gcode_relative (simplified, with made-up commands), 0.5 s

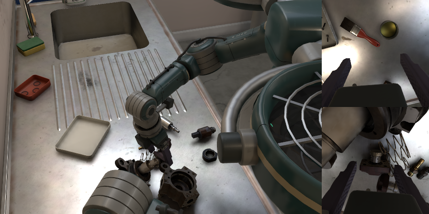R 341 -166 35, -19 -18 -96, 68 -73 0, 60. L 395 301 259, 0 0 -100, 0 -100 0, 80. Camera 356 523 814, -2 -75 -66, -100 3 -1

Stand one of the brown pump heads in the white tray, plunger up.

T1 G91 G1 X-0.1 Y0.4 Z-0.6 A0.0 B0.0 C0.0 S39.0
